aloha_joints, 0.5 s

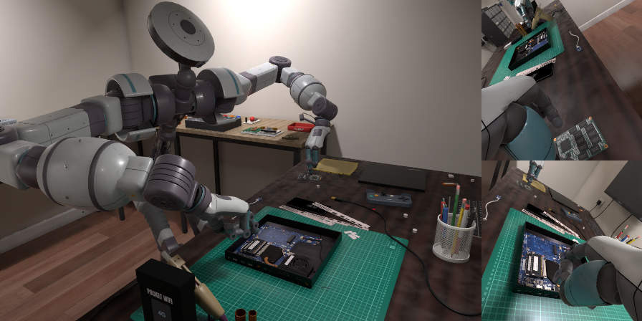R joints 122 61 -90 100 125 -58 -60, 719 -218 835, 2 14 -99, 7 99 14, 0, tips 44 96 117, 40 136 149, 8 50 80. L joints 98 113 -80 133 119 -45 -57, 407 435 795, 0 0 -100, -49 87 0, 34, tips 21 -20 153, 22 -95 155, 8 -54 93. Torso joints 280. Base. Camera 1281 -628 1273, -75 59 -31, 62 78 -3
[1.705, 1.965, -1.393, 2.318, 2.072, -0.791, -0.990, 0.28, 0.021, -0.020, 0.153, 0.022, -0.095, 0.155, 0.008, -0.054, 0.093, 2.121, 1.064, -1.566, 1.739, 2.173, -1.016, -1.040, 0.00, 0.044, 0.096, 0.117, 0.040, 0.136, 0.149, 0.008, 0.050, 0.080, 0.280, 0.000, 0.000, 0.000]

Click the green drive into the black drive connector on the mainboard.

[1.682, 1.947, -1.416, 2.313, 2.042, -0.752, -0.986, 0.28, 0.021, -0.021, 0.153, 0.022, -0.095, 0.155, 0.008, -0.054, 0.093, 2.121, 1.064, -1.566, 1.738, 2.174, -1.016, -1.041, 0.00, 0.044, 0.096, 0.117, 0.040, 0.137, 0.149, 0.008, 0.050, 0.080, 0.280, 0.000, 0.000, 0.000]
